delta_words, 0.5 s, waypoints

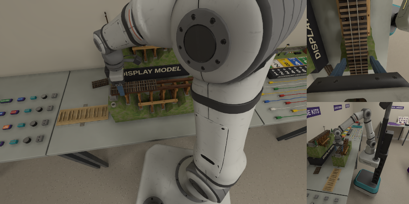R -143 463 390, 0 100 0, 14 0 -99, 70. Base. Head 10 57. Camera 672, 0 84 55, 100 0 0

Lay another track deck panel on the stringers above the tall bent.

R left 45 up 41 away 42 ccw 2 open 13 B500500500
